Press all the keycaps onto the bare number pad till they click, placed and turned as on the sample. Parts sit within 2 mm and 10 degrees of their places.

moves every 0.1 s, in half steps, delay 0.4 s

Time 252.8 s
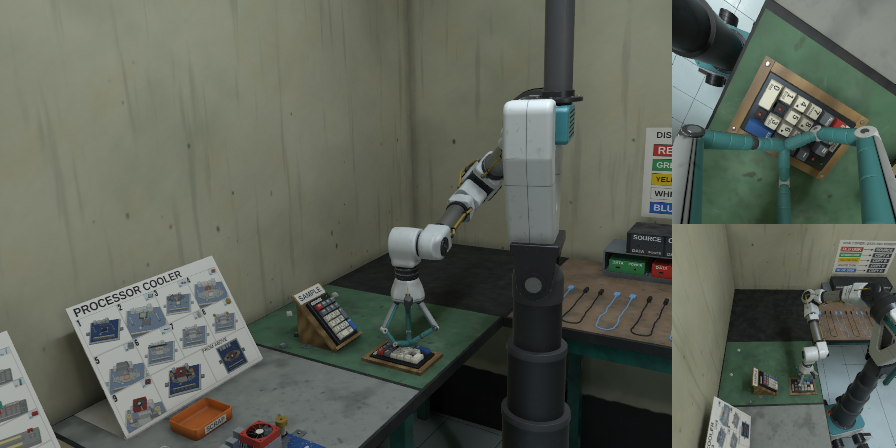C514 R537677619500600500418500557000t500495667i506504668m495503668e598581683

R501494499i492496496m509495496
R501488499
R501488499
hold
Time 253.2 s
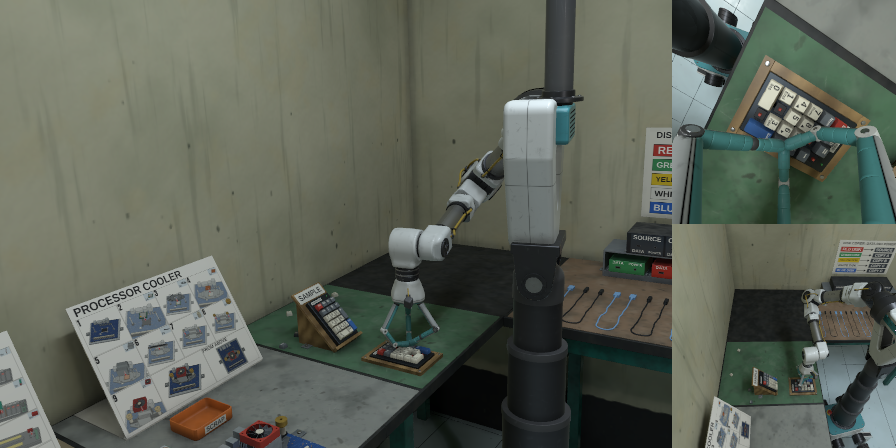C514 R537678619500600500418500557000t500496665i506503666m495503666e598581683

Ri493496496
hold
hold
R480488502503486500500t500504498i495497497m506496496
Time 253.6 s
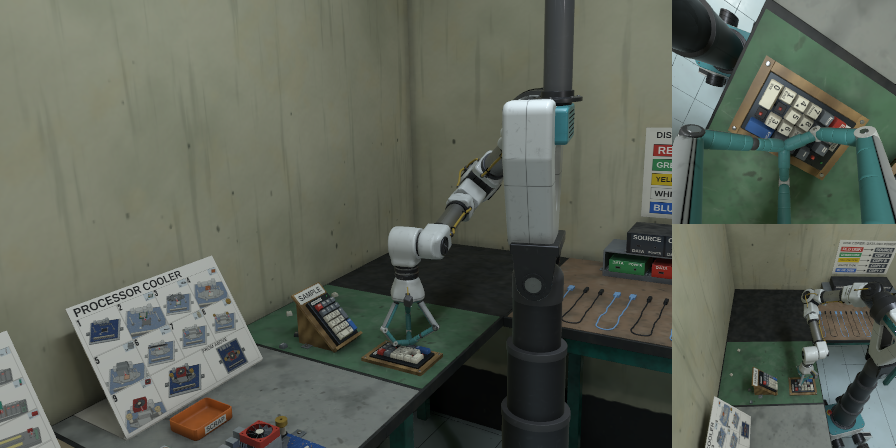C514 R537677620500600500418500557000t500496666i505503667m496503667e598580683

R456478508506470500500t500495500i502501499m498501499
R424466516508448500500t500486501i511506500m488506500
R404458521510434499500t500484501i513508501m485509501e421462497
R390452526511424498500m488507501e405452492
R383448527512420495500i505503501
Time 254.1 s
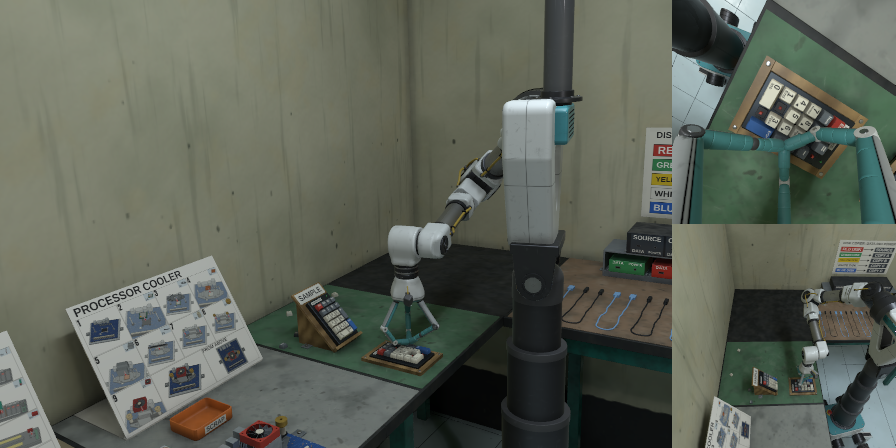C514 R537676620500600500417500556000t500495666i505503667m496503667e597580683

R382448525513420493500
R383448527514420492500
R384448528515418489500
R386450527515418489500
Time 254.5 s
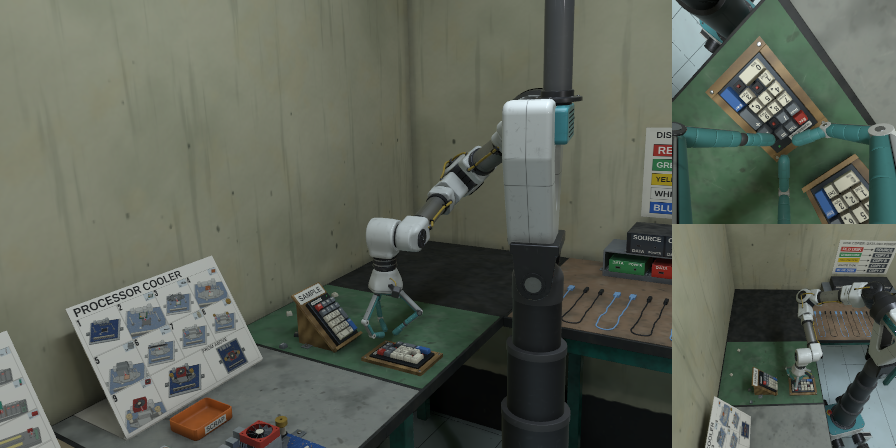C514 R521670624500600506403498522028t500479667i517510667m482510668e584575682

R391452527513418488500e421446467
R400456528513420488500e428448466
R404460529513420485500
R408462528515420484500
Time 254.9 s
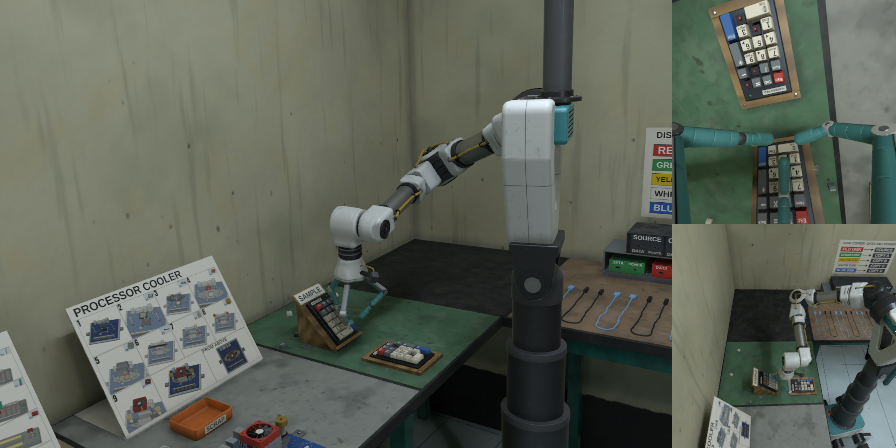C514 R500661630500599514404504473031t500479667i519511668m481511668e567566678

R410464529515420481500
R410464529515420481500
R410468529515422478500
R414482528515424478500
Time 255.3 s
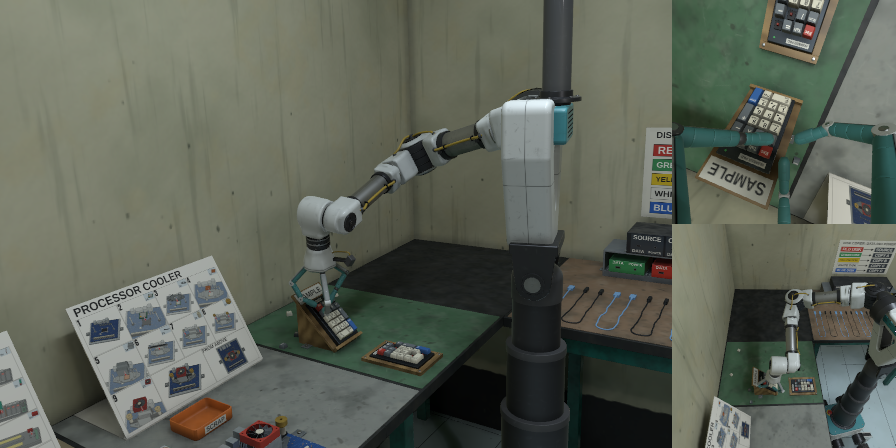C514 R481653636499598521429515431031t500479667i519511668m481511668e553557672

R431524520511440482500e455504440
R454570512508460488500e468532442
R479606506504480496500e478558447
R493620501
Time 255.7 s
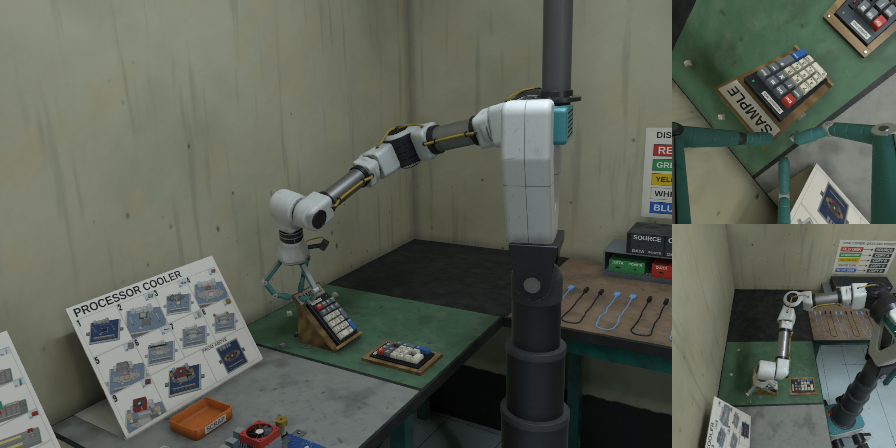C514 R465647642499596529472528408031t500479667i519511668m481511668e542551663

R501612499501498501500
R504600499
R503576497
R503556497
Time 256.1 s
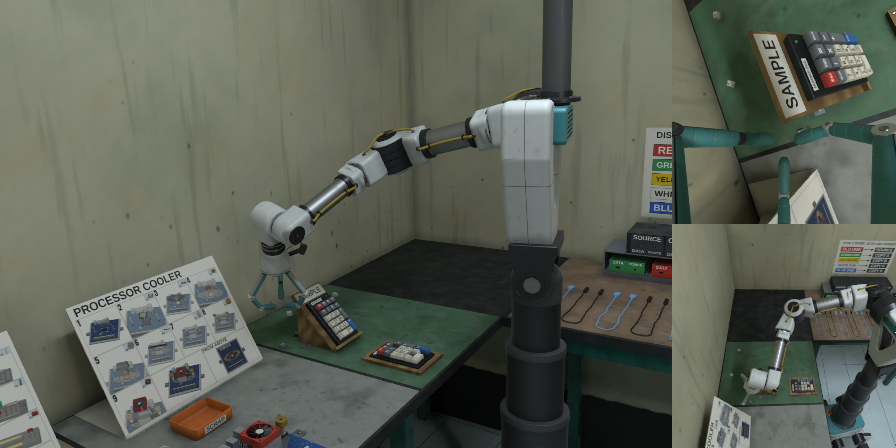C514 R455657646500594534502534406031t500479667i519511668m481511668e535554652

R500530497
hold
R500500497
hold
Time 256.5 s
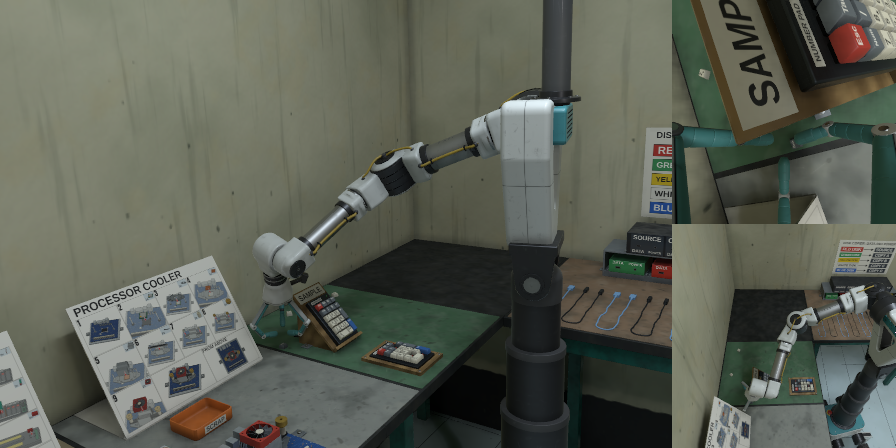C514 R455676646500594534503534406031t500479667i519511668m481511668e535566644

hold
R503492497504508499500
R503486497510516499500
R502486496514524498500
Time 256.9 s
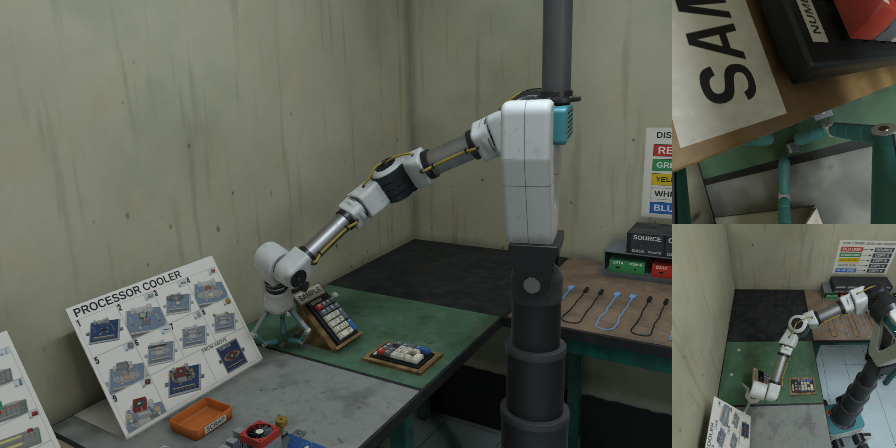C514 R455680646499594534503534406031t500479667i519511668m481511668e535569642

R500492497517528498500
R502502496516526499500
R502508496513520499500
R503506497
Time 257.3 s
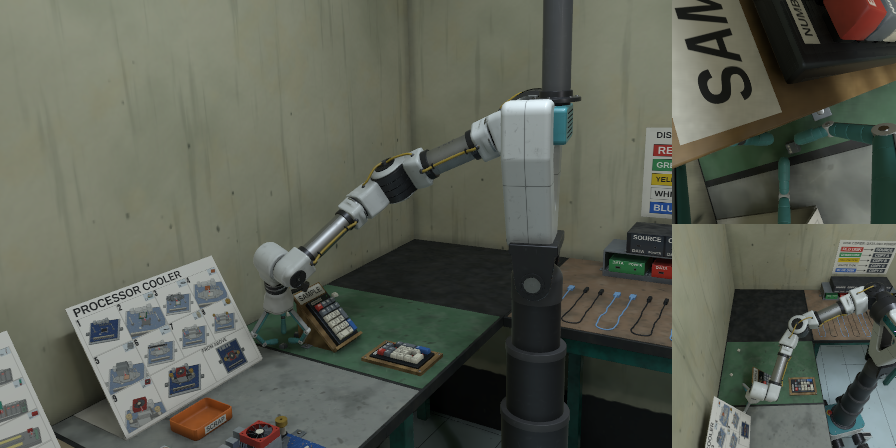C514 R455679646500593536499536407031t500479667i519511668m481511668e534569641

hold
hold
hold
hold
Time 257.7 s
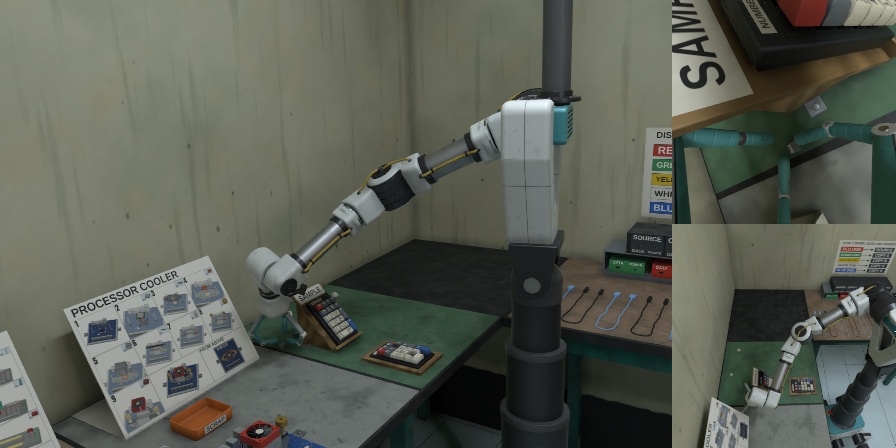C514 R455679646507590543486544411031t500479667i519511668m481511668e531572630

hold
R503496497
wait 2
R503502497500502500500
R503508497500504500500
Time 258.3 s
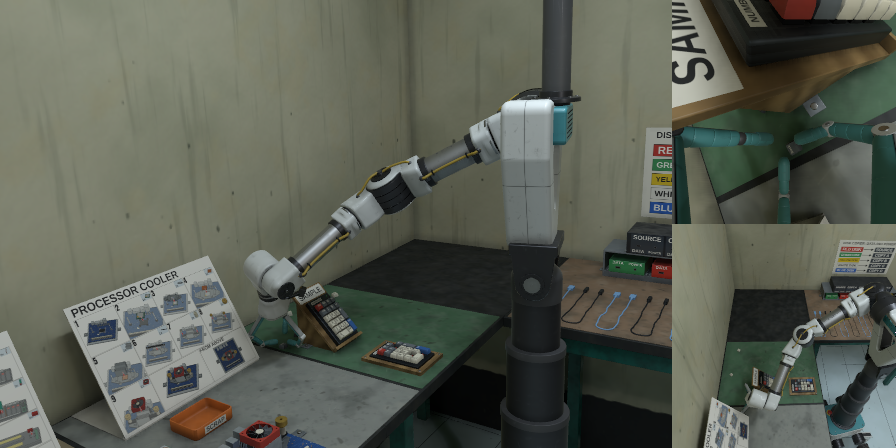C514 R455680646508589544484545412031t500479667i519511668m481511668e531573628

R503512497
R503510497
hold
hold
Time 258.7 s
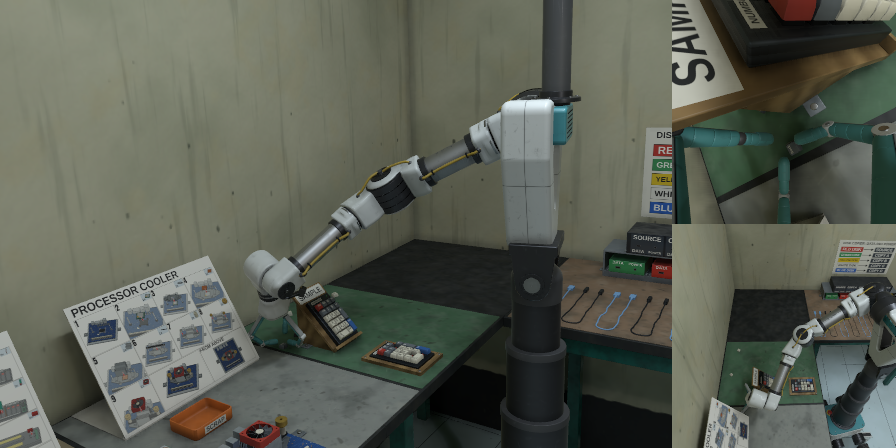C514 R455680646508589544484545412031t500479667i519511668m481511668e531573627

hold
R503498497t500503500i498499500m502499500
Rt500505500i496497500m504497500
Rt500505500i496497500
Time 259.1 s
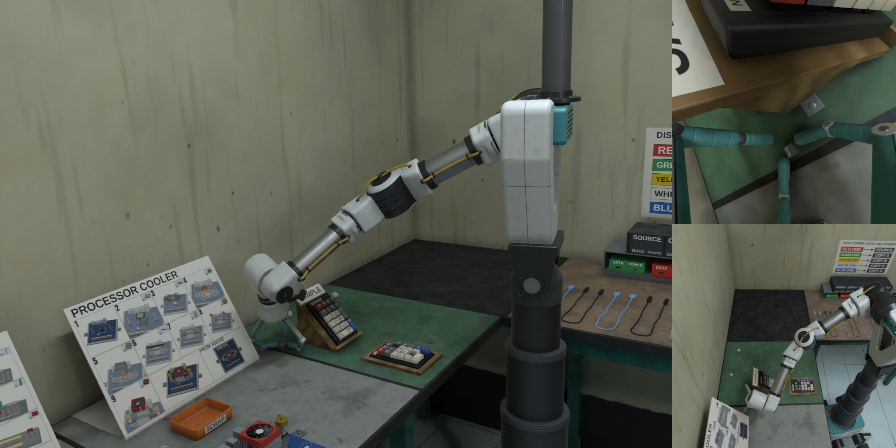C514 R456682646509589544483545412031t500479667i519511668m481511668e531575625

R503498497t500505500i496497500m504498500
Rt500505500i495498500m505498500
Rt500505500i495498500
Rt500505500i500501500m500501500
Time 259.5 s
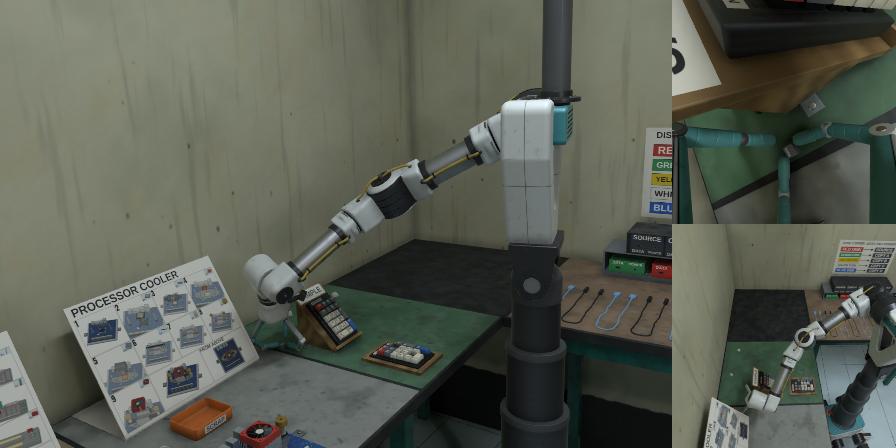C514 R456682646509589544483545412024t500482667i516509668m484509668e531575625

Rt500505500m500501499
R501498499t500505500
Rt500505500
Rt500505500
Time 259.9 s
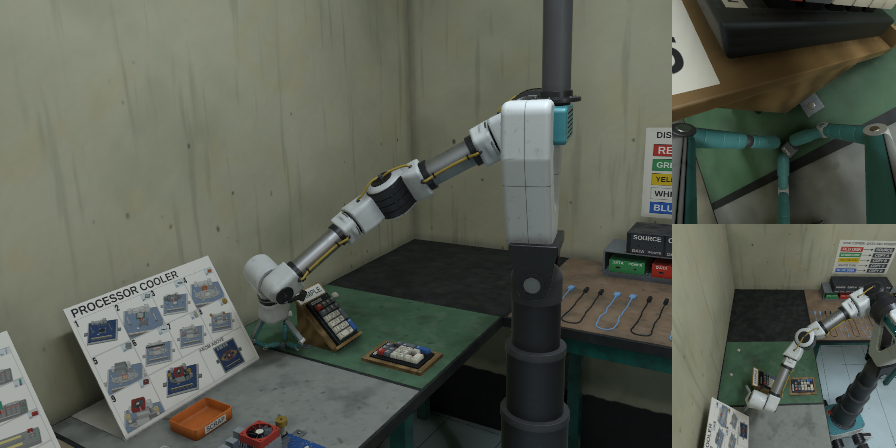C514 R456682646509589544483545412016t500489667i514507669m485507668e531575625

Rt500500499i497499499m502499500
hold
Rt500499500i497498499m503499500
Rm503499499
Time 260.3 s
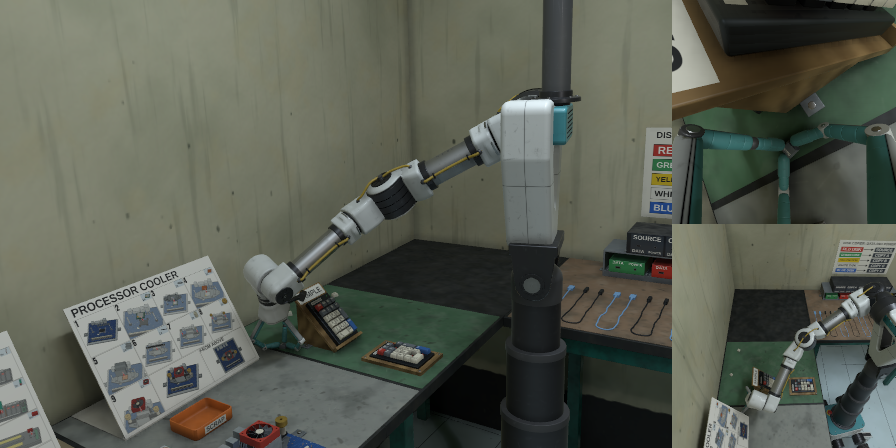C514 R455682646509589544483545412012t500496667i514508668m485508667e531575624

R504494499i497499499
R504492499
hold
hold
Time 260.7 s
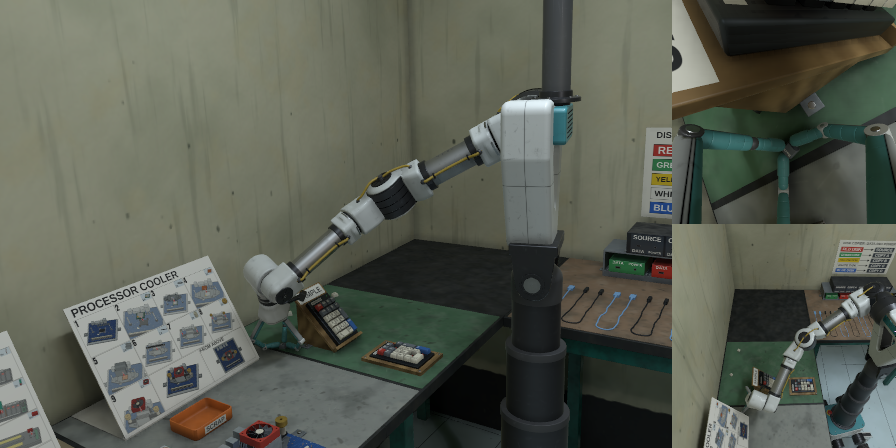C514 R455682646509589544483545412012t500495667i514507668m485507668e531575624

hold
R503484497
R503470497
R501450499
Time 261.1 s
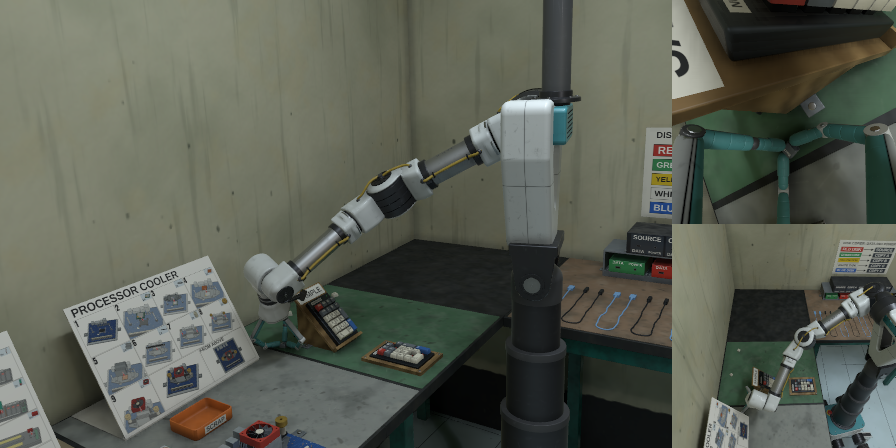C514 R456682646509589544483545412012t500495667i514507668m485507668e531574625

R503434500
R503416497
R503404497
R503396497e500440550
R503392497e500436544
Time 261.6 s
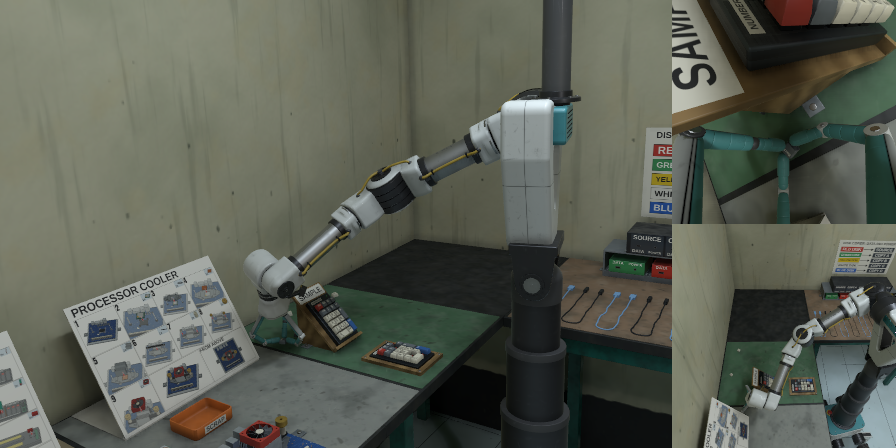C514 R456678646509589544483545412012t500495667i514507668m485507668e531572630

R506392497e500436541
R513400499e506442541
R537428501
R559458505500502500500
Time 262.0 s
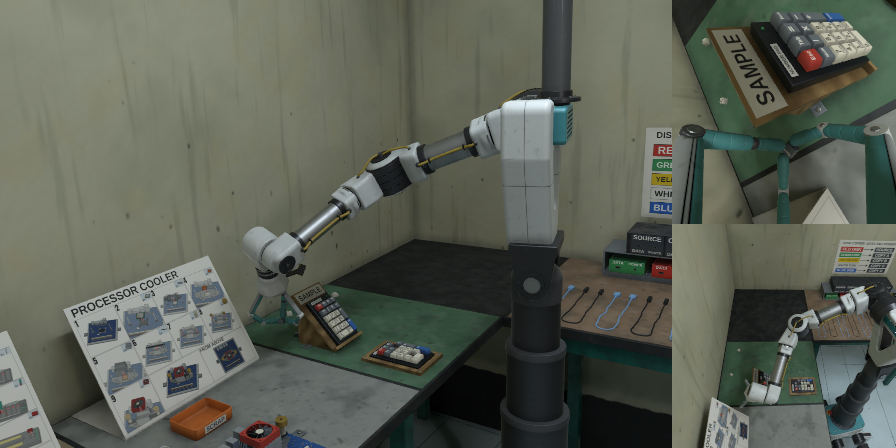C514 R456662646508589544483545412012t500495667i514507668m485507668e531562640

R580488507500504500500
R592504508
R597514508500504500500
R603520508
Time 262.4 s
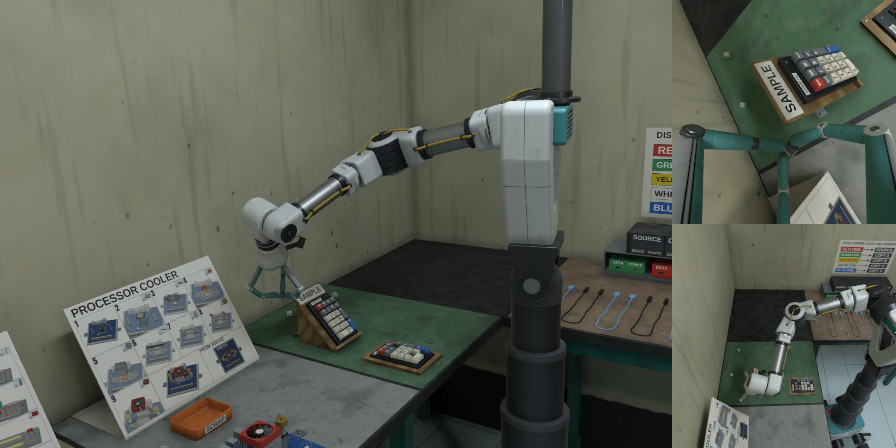C514 R459644647508589544483545412012t500495667i514507668m486507668e535551653

R603524511501504499500e556506557
R603528511e556508552
R600532511e555508547
R600536511
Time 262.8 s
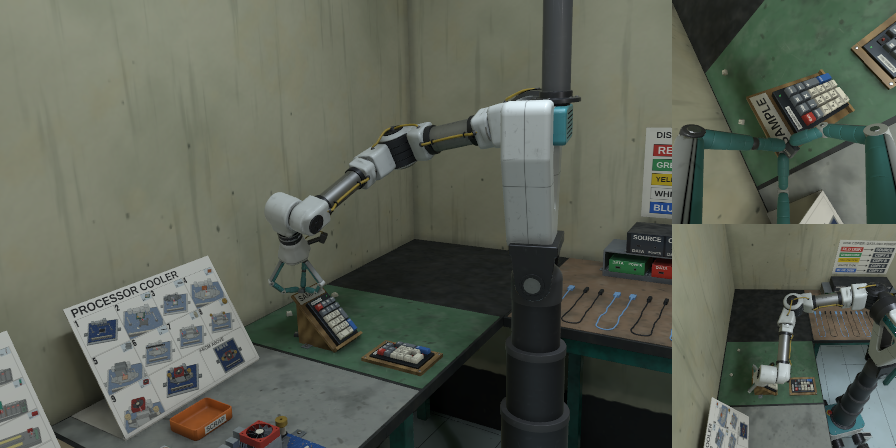C514 R473645648508589544481545413012t500495667i514507668m486507668e542551662

R599538515
R599542515
R596544515499498499500
R594544513
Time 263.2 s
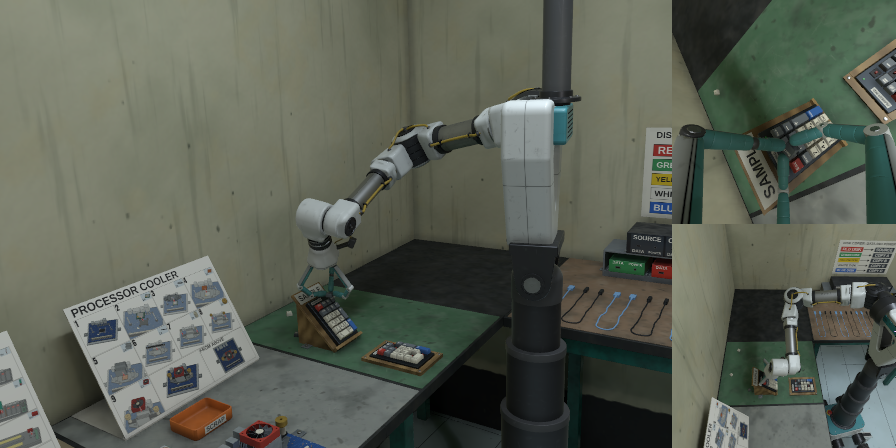C514 R491650651509589545480545413012t500495667i514507668m486507668e552552672

R594546516500498497500
R594546516
R593548515501498499500
R584550512500498500500e554516520
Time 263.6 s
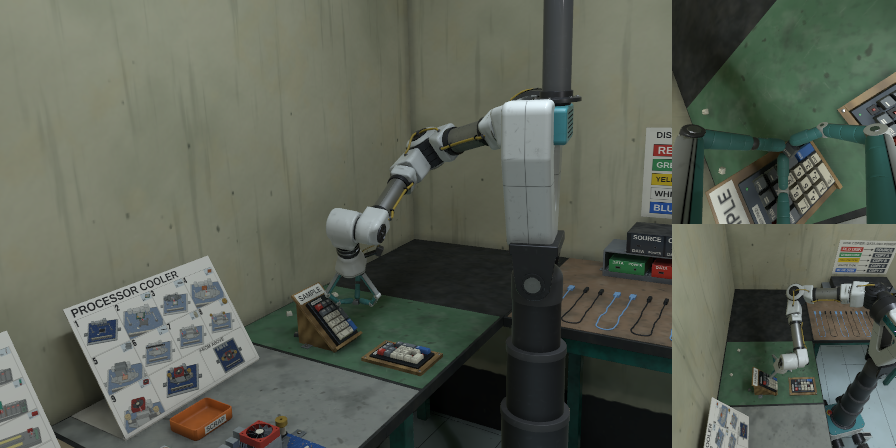C514 R509658654509589544480545413012t500495667i514507668m486507668e563556679

R569560510
R548566507
R527562502
R510550499
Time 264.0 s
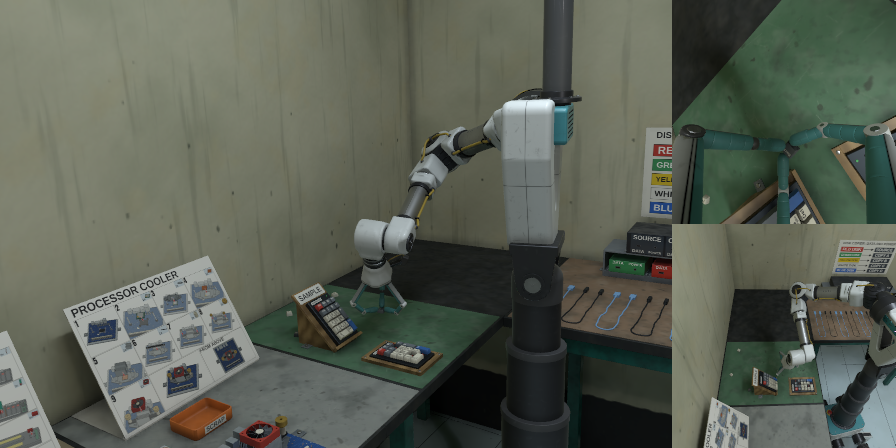C514 R525666657509589544481545413012t500495667i514507668m486507668e574560684

R503528497
R502512496
hold
hold
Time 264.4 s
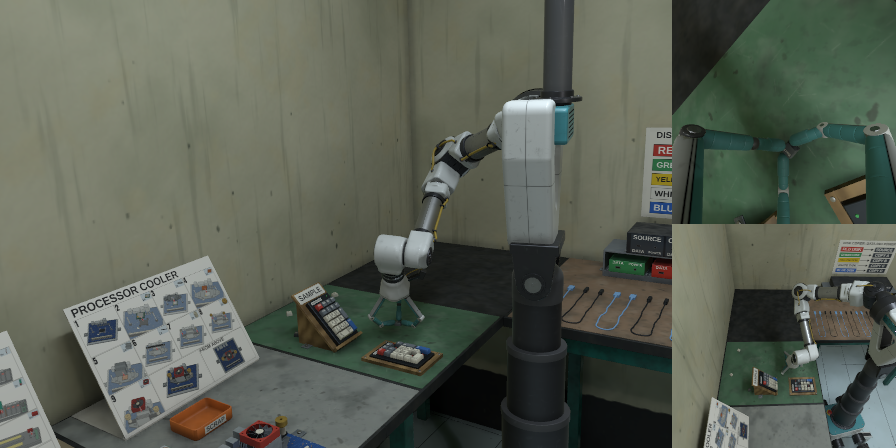C514 R535678659509589544482545413012t500495667i514507668m486507668e579564685

hold
hold
hold
R499498499
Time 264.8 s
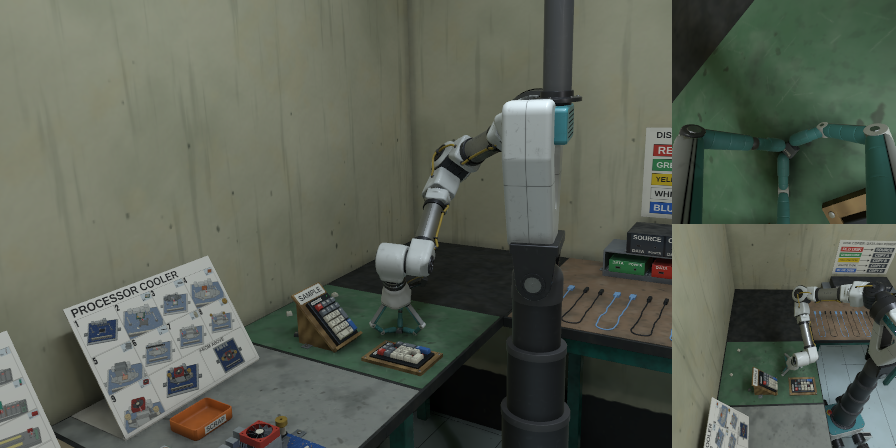C514 R535682658509589544482545413012t500495667i514507668m486507668e579567684

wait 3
R501500499
R501502499
hold
R500500497
R500500497
hold
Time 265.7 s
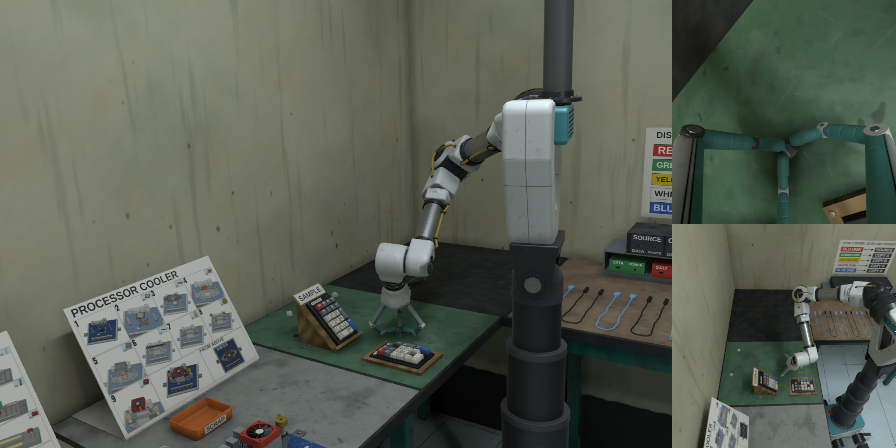C514 R535682659509589544482545413012t500495667i514507668m486507668e579567684

hold
hold
Rt500499500i498500499m502500499
Rt500492500i501502499m499502499
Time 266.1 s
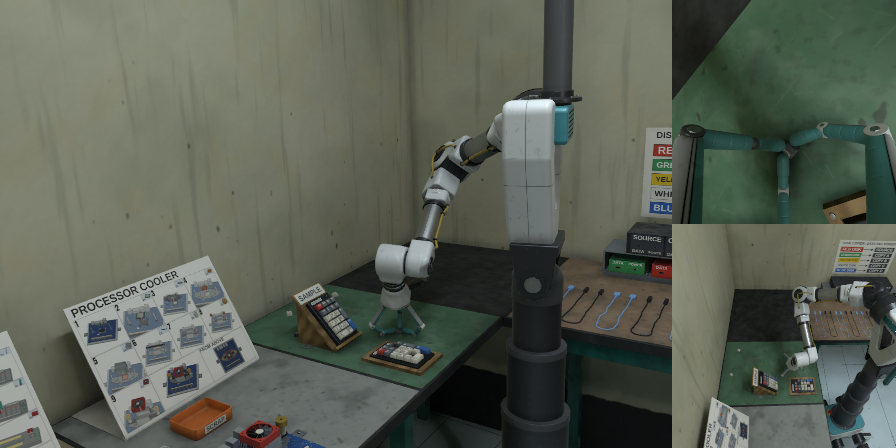C514 R535682659509589544482545413012t500495667i514507668m486507668e578567684

Rt500484500i505504499m495504499
Rt500484500i506504500m494504500
Ri505503500
hold
Ri502502500
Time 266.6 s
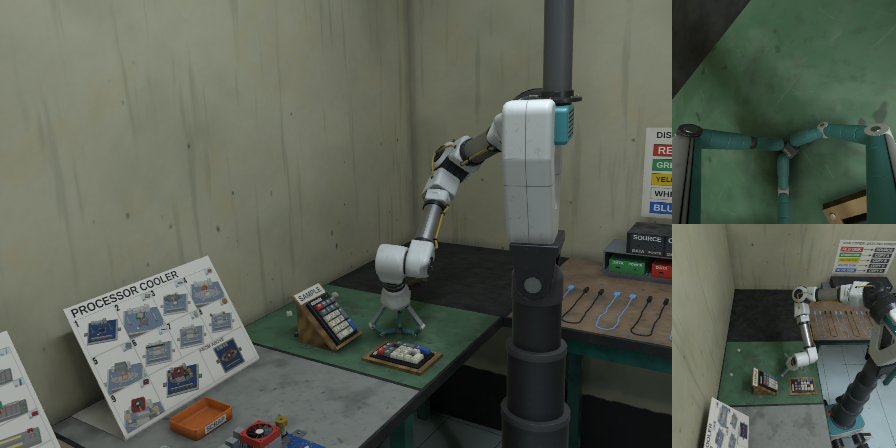C514 R535682659509589544482545413016t500490667i514508667m485508667e578567684

Ri502502501m499501501
hold
R501494499m499502501
R501490499
R500484497
R500484497i499499500m500499500
